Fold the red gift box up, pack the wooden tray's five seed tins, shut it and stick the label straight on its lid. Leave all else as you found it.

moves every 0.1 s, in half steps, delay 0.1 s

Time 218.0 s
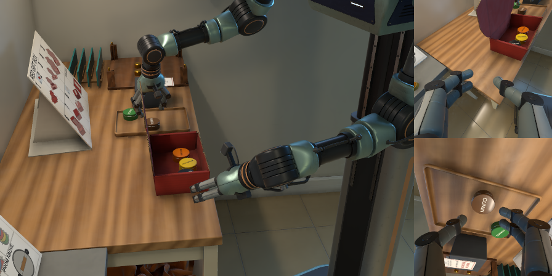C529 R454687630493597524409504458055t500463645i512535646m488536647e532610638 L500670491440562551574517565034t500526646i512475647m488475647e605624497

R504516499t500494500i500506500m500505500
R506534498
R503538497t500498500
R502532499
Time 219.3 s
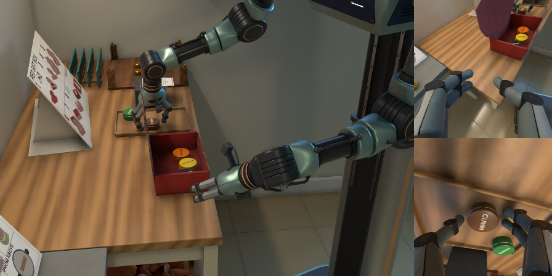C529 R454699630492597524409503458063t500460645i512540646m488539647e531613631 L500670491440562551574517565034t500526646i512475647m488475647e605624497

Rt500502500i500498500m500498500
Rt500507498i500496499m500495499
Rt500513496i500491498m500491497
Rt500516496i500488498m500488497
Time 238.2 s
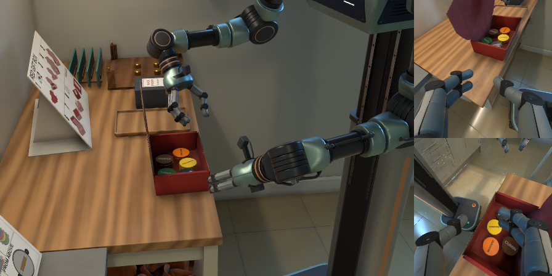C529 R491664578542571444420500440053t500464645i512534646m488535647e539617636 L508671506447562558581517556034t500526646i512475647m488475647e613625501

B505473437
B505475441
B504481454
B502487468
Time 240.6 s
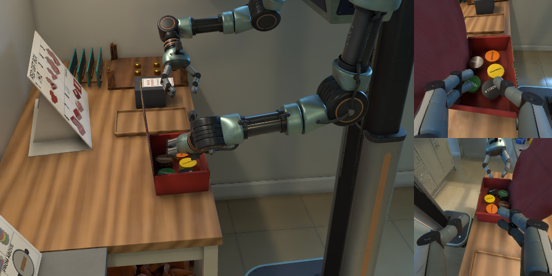C529 R480662614521553418404494471050t500466645i512533647m488533647e546615663 L483680550472564571596517523034t500526646i512475647m488475647e578624518

R446482495461522497500t500499500i500500499 L491558518487506498500
R445482491465522498500i500501500m500501500 L498550507490502498500
R439484486467520499500 L497542503493502498500
R422484479482512500500 L498532501
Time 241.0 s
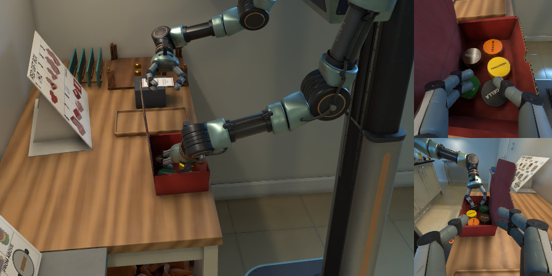C529 R466658613507527404401491490049t500466645i512533646m488532647e537613660 L481692555476570567597516518034t500526646i512475647m488475647e569623522

R415482470 L499522498
R440486457500500500500 L503518497
R476496450 L505518496497498500500
R496500446
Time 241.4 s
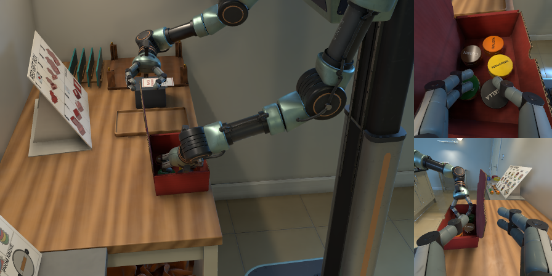C529 R452655605504521402401490494050t500466645i512533646m488533647e520607651 L480694555477570567597515517033t500525645i512475647m488475646e566622521

R506498445 Lm500500501
R511500441 Lt500502502
R509500443 Lt500503502
R508500441
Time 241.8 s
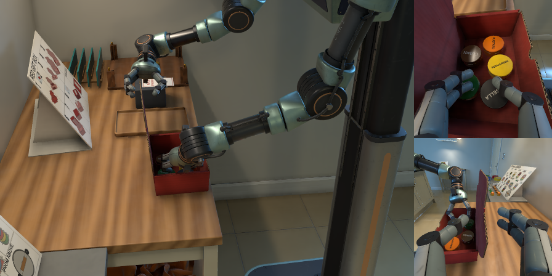C529 R454655594504522402401490494050t500466645i512533646m488533647e523611646 L480694555477571567597516518032t500524645i512475647m488475646e566622521

R507498447
R506498466 L505518496t500504502
hold
Lt500504502
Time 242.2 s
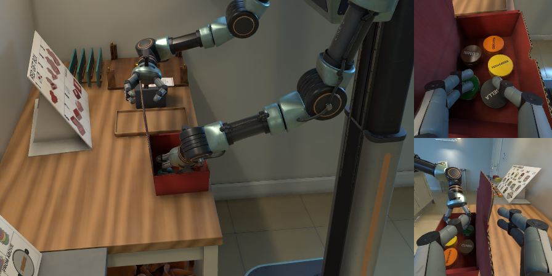C529 R455655585504522403401490494050t500466645i512533646m488533647e527614641 L480694555477570567597515518032t500525645i512475647m488475646e566622521

Lt500505502
hold
R499500498
Lm500499501
R500498497500498513500t500508500i500492500m500491500 Lt500506502
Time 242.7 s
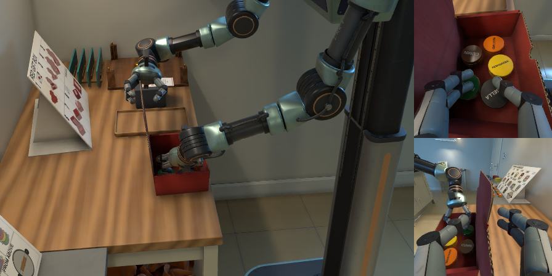C529 R455655585504522402401490494050t500466645i512533646m488533647e527614641 L480694555477570567597515518032t500525645i512475647m488476646e566622521

R503496497499492533500t500512500i500488500m500488500 Lm500498501
R505494496499488545500t500512500i500488500m500488500
R506494495499488551500t500504499i500497499m500496499
R506494495497488552500t500514496i500489497m500489497
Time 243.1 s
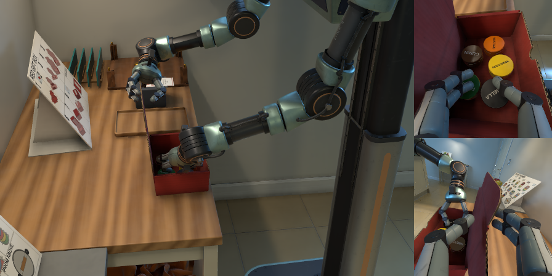C529 R456654584504522403407466488027t500478645i512522647m488521647e527614641 L480694555477570567597515518032t500525645i512475647m488476647e566622521

R506494495499488551500t500523490i500482493m500482493 Lm500497501
R505492496499490551500t500522490i500481493m500482493 Lt500507502
R507494496499490551500t500491504i500504503m500506503
R506492498498492554500t500487506i500506504
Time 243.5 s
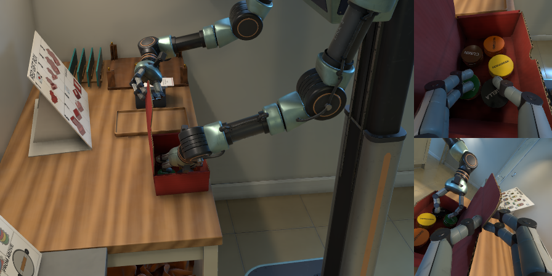C529 R457653584504522403428433482002t500490641i512515644m488505641e530615641 L480694555477570567597515518032t500525645i512475647m488476647e566622521

R507492496500496552500t500486505 Lm500496501
R510496497500498552500t500491503i500503501
R512496498501498551500i500501500
R512498498503500553500
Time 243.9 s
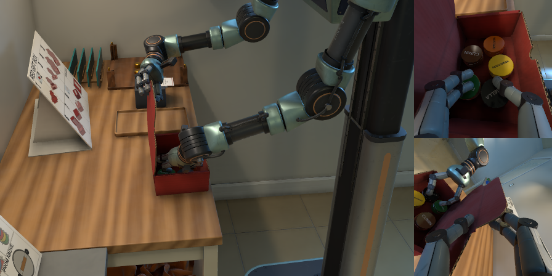C529 R459652584498522403460411480028t500475647i512522648m488518647e535618643 L480694555477570567597515518032t500525645i512475647m488476647e566622521

R510500497505504553500t500501500i500498499 Lt500508501m500496500
R509502495505508553500t500502499i500497499
R509502495507508555500t500503499i500496499
R509504495508508553500t500504499i500495499 Lt500508502
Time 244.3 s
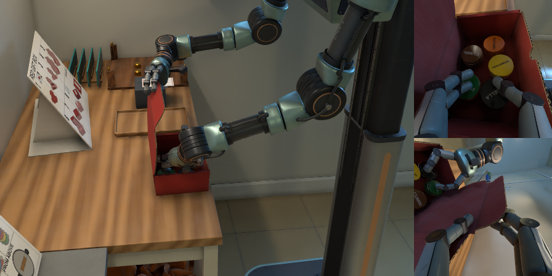C529 R461652584486523404495403478029t500475647i512524648m488518647e545620645 L480694555477571567597515518034t500525645i512475647m488474646e566622521

R509504495512508555500t500505499i500493499
R508506494515510552500t500506498i500493498 Lm500499501
R508508494517510554500t500506498i500492498 Lt500509503m500500501
R508510494517508551500t500505498
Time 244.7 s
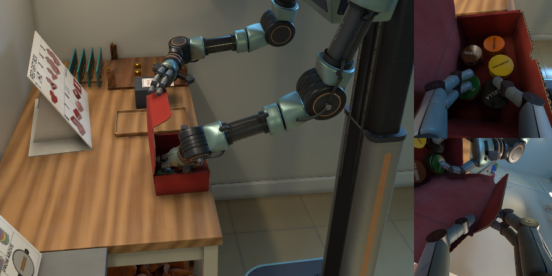C529 R463653583471523407530410468025t500478646i512522647m488518647e555622646 L480694555477571567597515518034t500526645i512475647m488473646e566622521

R509514492518506550500i500493498 Lm500500501
R508518491520502551500
R506522492520496549500i500494499 Lm500501500
R505524496522492547500t500499501
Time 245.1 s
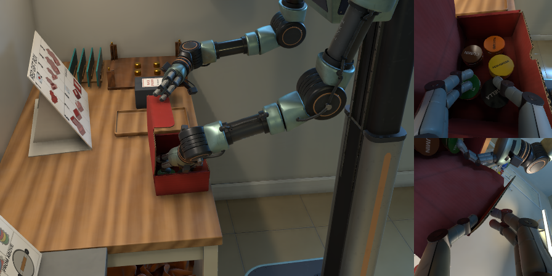C529 R464655582460522411559432457018t500483644i512519646m488518647e563623645 L480694555476571567597515518034t500526645i512475647m488474647e566622521

R503526497523490546500
R503520497516492531500t500497502 Lm500501500
R500508497503498503500t500497501i500494499
R496496498492504478500 Lm500502500
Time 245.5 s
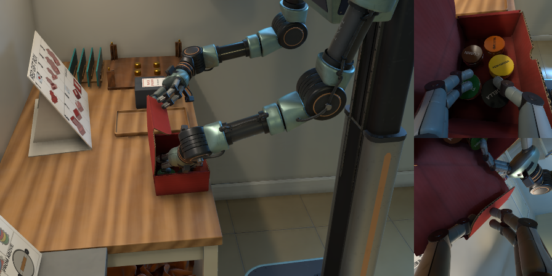C529 R465658582459521411577455454020t500481645i512519647m488518647e564624644 L480694555477570567597515518034t500526645i512475647m488474647e566622521

R494488500483508462500
R494486500480510454500
R493486501480508451500i500497499 Lt500508502m500502499
R491486502482502450500 Lt500507502
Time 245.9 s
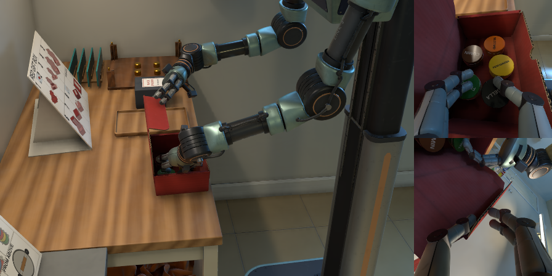C529 R464655582460522411558431457021t500480646i512517646m488518647e564623644 L479694555477570567597515518034t500526645i512475647m488474647e566622521

R490488503482496450500i500498499
R490492503483492452500i500499499
R490492503484490450500
R490492503486490449500
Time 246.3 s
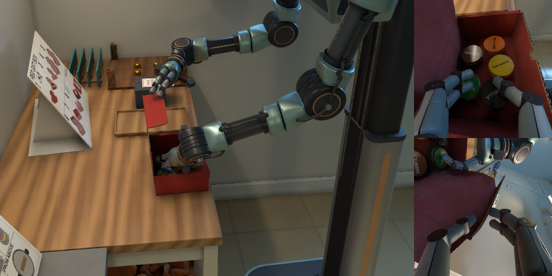C529 R463653583471523407529410469021t500480646i512517646m488518647e558623646 L480694555477570567597515518033t500526645i512475647m488476646e566622521

R490494503487490451500i500499500 Lt500507502
R489496509490492454500
R490498522493494464500
R490498540496496477500i500500499
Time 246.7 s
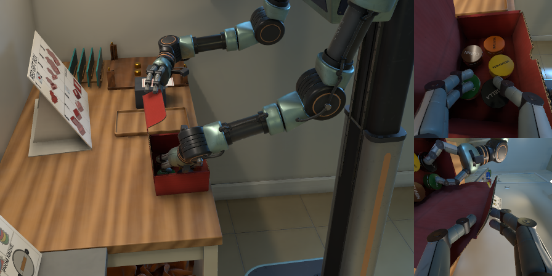C529 R461652584485522404497403478021t500480646i512517646m488518647e547621646 L479694555477570567597515518033t500526645i512475647m488476646e566622521

R489498559i500501500 Lt500506502m500499501
R491498567
R490500572
R488500570
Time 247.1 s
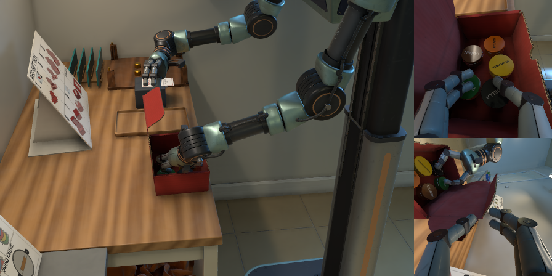C529 R459652597488522403490403479021t500480646i512518646m488518647e542618653 L480694555477571567597515518033t500526645i512475647m488476646e566622521

R490500572i500501500
R493498553
R495500525 Lt500506502
R500500503
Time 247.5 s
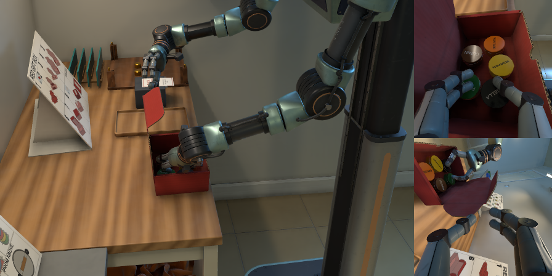C529 R457652611488522403491403479022t500480646i512519646m488518647e539614660 L480694555477571567597515518033t500526645i512475647m488476647e566622521

hold
Lm500498501
hold
R499500498
R497502497
hold
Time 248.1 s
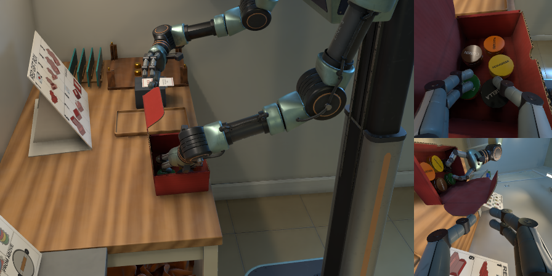C529 R457652611488522403491403479022t500480646i512519646m488518647e538613660 L480694555477571567597515518033t500525645i512475647m488475647e566622521

hold
hold
R489510499500512479500t500496500i500504500m500505500 Lm500498500
R479522500502522456500
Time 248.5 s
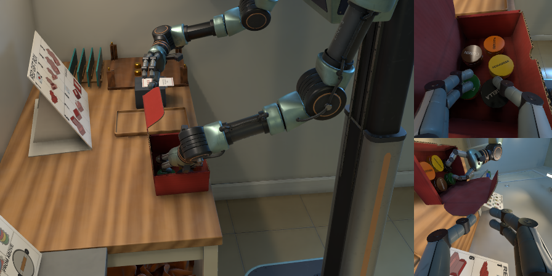C529 R456653611487523403488403479022t500480646i512519646m488519647e538614660 L480694555477571567597515518033t500525645i512475647m488475647e566622521

R477528498501526449500
R475528498502528446500
R476528499502528446500
R476526499501528449500
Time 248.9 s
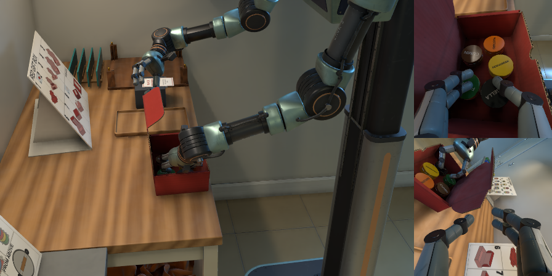C529 R450659611479530407449416484030t500476646i512523646m488523647e538614658 L480694555477571567597515518033t500525645i512475647m488474646e566622521

R475526498503528451500
R475526498503528448500
R475526498503528448500
R475526498503528448500
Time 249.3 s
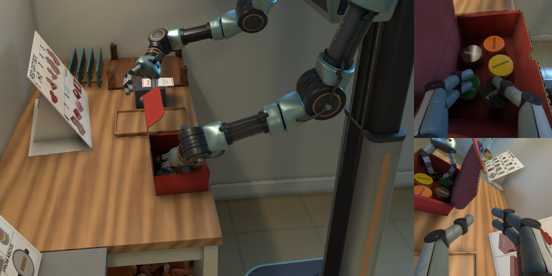C529 R445665611474541413419442497030t500476646i512523646m488523647e535614656 L480694555477571567597515518033t500525645i512475647m488474646e566622521

R475526498503528448500
R476524494503526451500 Lm500500501
R482520476503518461500 Lt500507502
R492514457502508472500 Lt500507502
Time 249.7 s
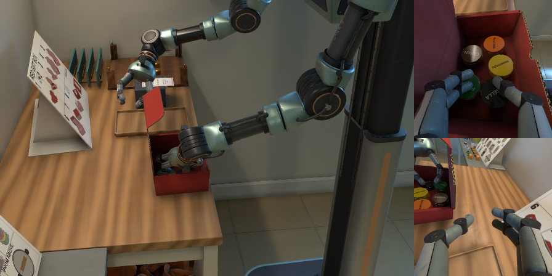C529 R440671610475552419404475513030t500476646i512523646m488523647e530613651 L480694555477571567597515518033t500525645i512475647m488475647e566622521

R510506444501498483500 Lt500506501
R525500442502492490500 Lt500506501
R534500463502490493500
R537498485499488493500
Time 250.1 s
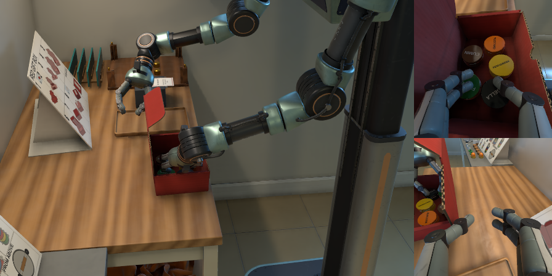C529 R443672599483556419402486511029t500477645i512523646m488523647e528614645 L479694555476571567597515518033t500526645i512475647m488475647e566622521

R539498491499488493500
R540496492501490492500
R542498488501490492500t500498500
R538498483499490493500 Lt500505502
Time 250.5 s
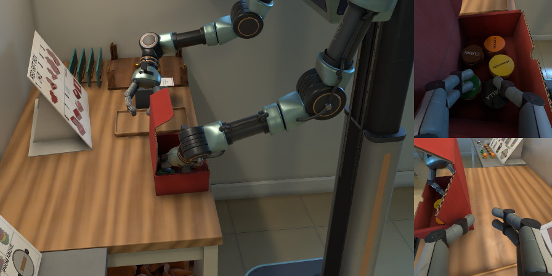C529 R451672598493557418400492503029t500477645i512523646m488523647e531615645 L479694555476571567597516518033t500526645i512475647m488475647e566622521

R533500477501488492500
R525500471502486490500t500497501 Lm500498500
R513500460501486489500t500495502
R506500451500484487500t500493502
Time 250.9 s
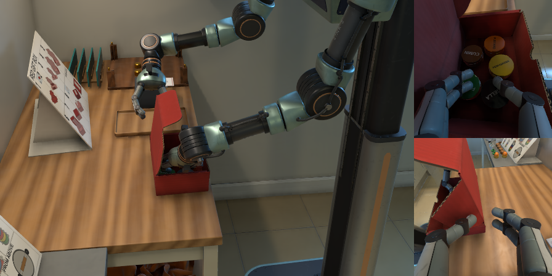C529 R458672594504558419400498494025t500481644i512523646m488523647e532616643 L480694555476571567597515518033t500525645i512475647m488475646e566622521

R499500449499484490500t500492503
R494500453501488492500t500493502
R493500470 Lt500506503m500500501
hold
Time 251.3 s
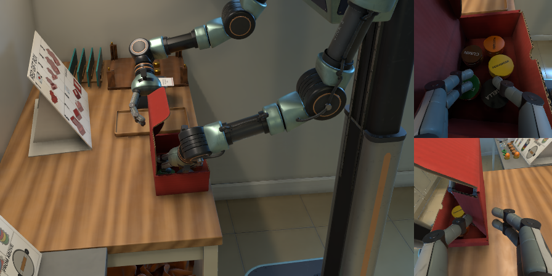C529 R458672585517557420402506484034t500472646i512523646m488523647e524613636 L480694555477571567597515518033t500525645i512475647m488474646e566622521

R497500497500500500500t500501500
Rt500502500
Rt500503500 Lt500507502
Rt500504499
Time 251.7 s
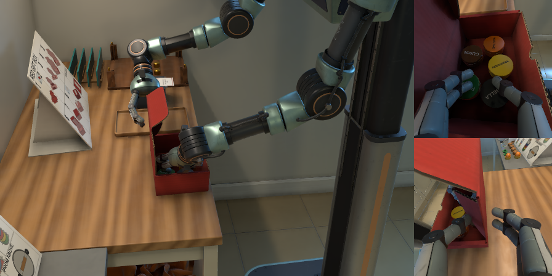C529 R458673584517557420402506483034t500472646i512523646m488523647e522612634 L480694555477571567597515518033t500525646i512475647m488474647e566622521

Rt500502499i500496500m500496500
R499500493m500495500 Lt500507502
R495500488i500496500m500495500 Lt500508502m500501500
Ri500496500m500495500
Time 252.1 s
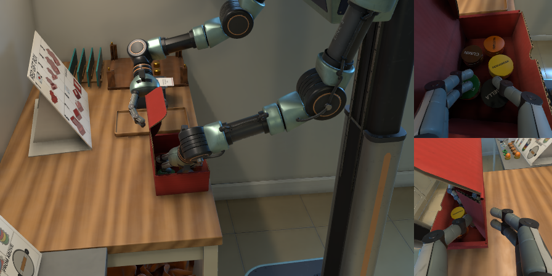C529 R457673584517557420402506483029t500473646i512520646m488520647e522612634 L480694555477571567597515518033t500525646i512475647m488475647e566622521

R496500493i500496500m500495500
Ri500496500m500495500
Ri500496500m500495500
R500500497i500496500m500495500 Lt500507502
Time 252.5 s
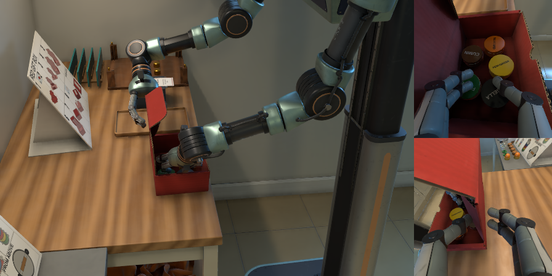C529 R457673583517557420402506483024t500473646i512515646m488514647e521611633 L479694555477571567597515518033t500525646i512475647m488475647e566622521

Ri500496500m500495500 Lt500507501
Ri500495500m500494500
Ri500495500m500494500
Ri500495500m500495500
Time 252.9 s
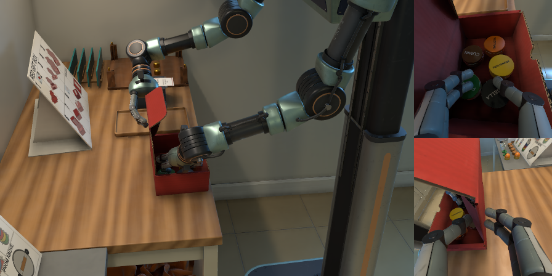C529 R457673583517557420402506483019t500473646i512510647m488508647e521611633 L479694555477571567597515518033t500526645i512475647m488475647e566622521

Ri500495500m500499499
Rt500506499i500497499m500495498 Lm500499500
Rt500519494i500489494m500486493
Rt500530487i500481489m500478488
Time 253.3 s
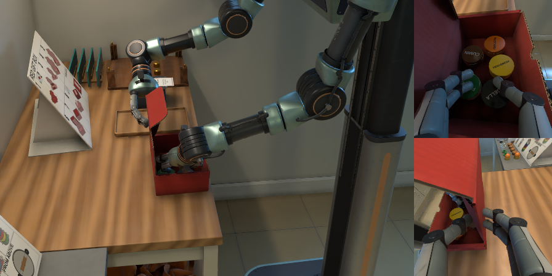C529 R457673583517557420402506483014t500475646i512506646m488506647e521611633 L479694555476571567597516518033t500526645i512475647m488475646e566622521

Rt500529485i500480488m500476486
Rt500524488i500482490m500476486
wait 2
R501498507t500512495i500491496m500488494 Lt500506503
R502498514t500501500i500500499m500501500
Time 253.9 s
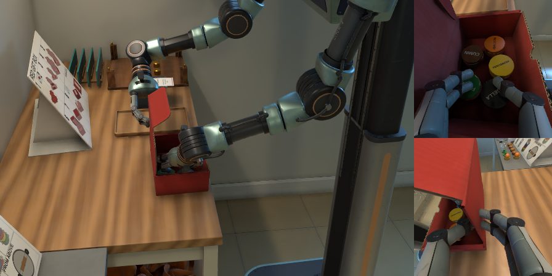C529 R457673582517557420402506484000t500483643i512500643m488501645e521612633 L479694555477570567597515518033t500526645i512475647m488475646e566622521

R502498527t500499500i500502500m500502500
R503498537t500498499i500503499m500502499
R499500540500500500500t500497499i500503499m500502499 Lt500507502
R496500542498502501500t500492500i500512500m500511499
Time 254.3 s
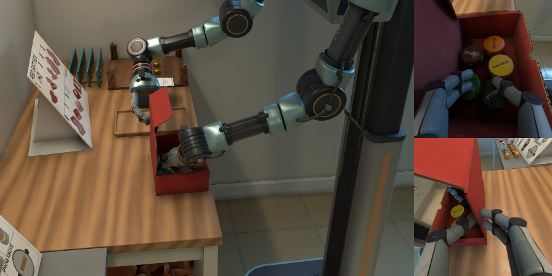C529 R457672587517557420402506484007t500480644i512504644m488506646e522612636 L480694555477570567597515518033t500525645i512475647m488474646e566622521

R492498543500504503500t500488502i500522502m500520500
R492498546501506504500t500492502i500518503m500517501 Lt500508502
R493496563499512508500t500498501i500510502
R496496576498516513500t500503501 Lm500501501
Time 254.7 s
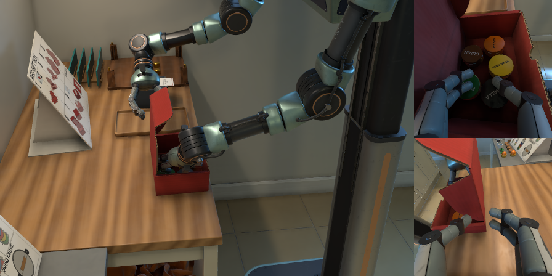C529 R455672597513558419401504486034t500470645i512522646m488521646e522611641 L480694555477571567597515518033t500525645i512475647m488474646e566622521

R500498552499512508500t500504500
Rt500503500i500501500
Rt500501500
hold
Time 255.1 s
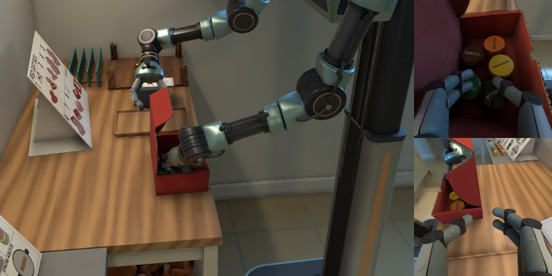C529 R455672608503558418400498494034t500474645i512524646m488524646e527612649 L480694555477571567597515518033t500525645i512475647m488475647e566622521

hold
hold
R528500500502508506500 Lm500499500
R557502496505514509500
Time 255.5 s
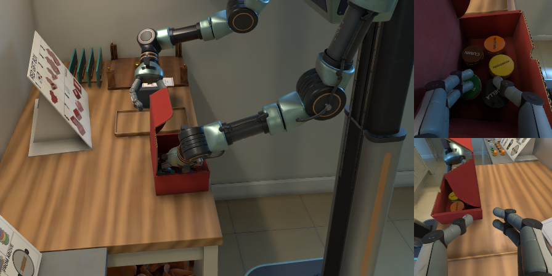C529 R455672607503558418400498494034t500474645i512525646m488524646e527612649 L479694555476570567597515518033t500526645i512475647m488476647e566622521

R574502495505516509500
R584502494505520512500 Lm500499500
R594502491504524515500
R590504476506522513500
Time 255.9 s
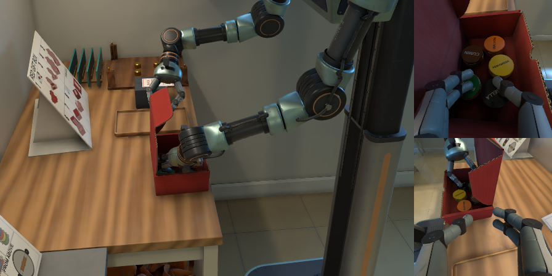C529 R469673607489561421401490506034t500474645i512525646m488524646e552619657 L480694555477571567597515518033t500525645i512475647m488475647e566622521

R572506458503516510500 Lt500507502
R547510432502508506500 L507512496t500507502
R526516410 L507502496t500508502
R511520404500500500500 L510478494501500502500t500508502
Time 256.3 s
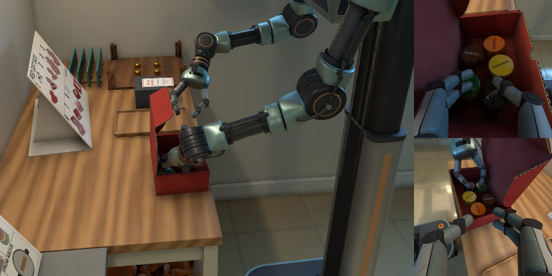C529 R485674598475562426403482518034t500474645i512525646m488524646e575620655 L480694555477571567597515518033t500525645i512475647m488474647e566622521

R505524410 L514448488507498505500t500507501
R493530430504498499500 L518430469511496507500t500498499
R482540447506498498500 L526426450512496505500t500495499
R473548462506498498500 L526438428511498504500t500495499
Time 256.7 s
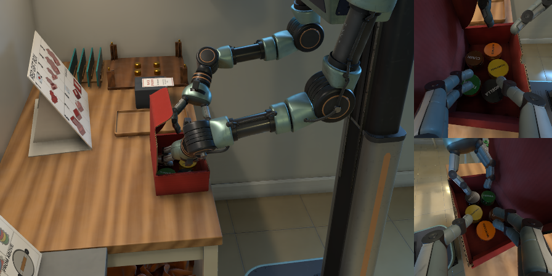C529 R485680580475563426403482518034t500474645i512525646m488524646e576624635 L482685551474568569597517520039t500532647i512475647m488475647e573624520

R467552467506498498500 L523448410510498502500
R473546478504498499500 L513466400512502495500
R483540486 L500480395514506486500
R493532495 L491488393514510480500
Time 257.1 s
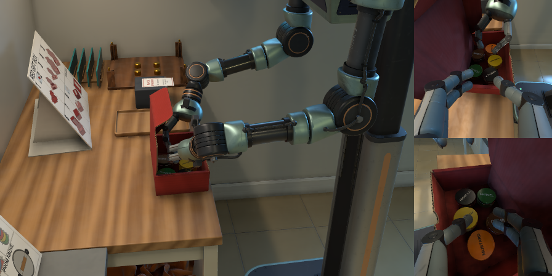C529 R479691573477566428403483516034t500474645i512525646m488524646e566625627 L486674534473562574596515522035t500527646i512475647m488475647e579624504

R498526501 L486494397514510480500
R504518505 L490496432510506487500
R504518505t500499501 L496498477
Rm500501501
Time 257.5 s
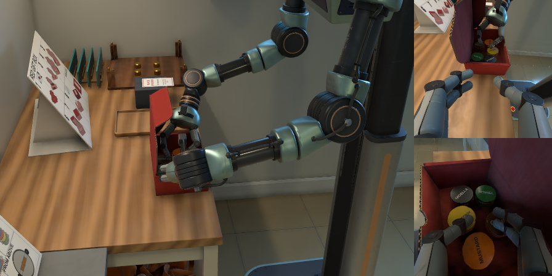C529 R477694571477565428403483516033t500475644i512525646m488525646e562625626 L485672513486557581599501517035t500527646i512475647m488475647e567619488

Rt500498502
Rt500497502
hold
L496500501
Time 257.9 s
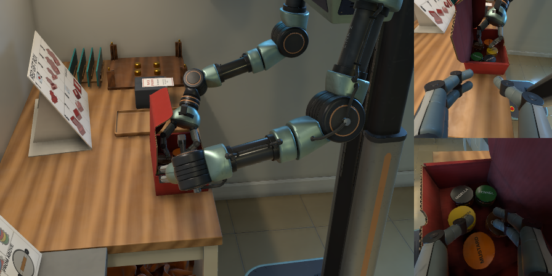C529 R477694571477565427403483516032t500476645i512525646m488525646e562625626 L485672513486557581599500517035t500527646i512475647m488475647e566619487

Rt500496502 L494502502
hold
hold
Rt500495502m500501501 L492500499500498500500t500498500i500502500m500501500
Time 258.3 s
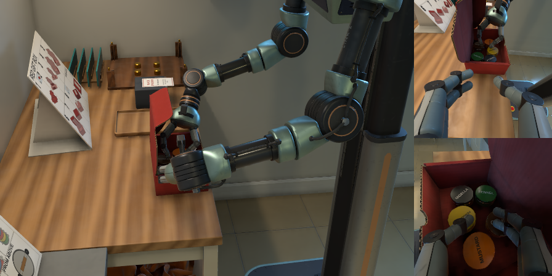C529 R477694571477565427403484516032t500475645i512525646m488525646e562625626 L484673513486557581599500517035t500527646i512475647m488475647e566619488

L455496496499484514500t500497499i500503499m500502499
L415494493496468527500t500493498i500506498m500505499
Rt500495502 L399494491496460532500t500498500i500502500m500502500
Rt500494502 L400494496496460532500t500496499i500503499m500503499
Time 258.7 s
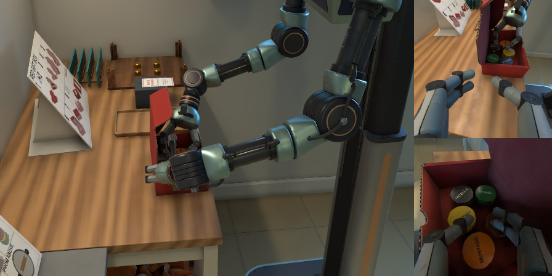C529 R477694571477565428403484516032t500475645i512525646m488524647e562625626 L472672512467556576594513531027t500522645i512479646m488477646e565619488

L425496519497474521500t500502501i500497501m500499501
Rm500502501 L453498547
Rt500494502 L484500558497500500500
L505500556499506496500i500499500
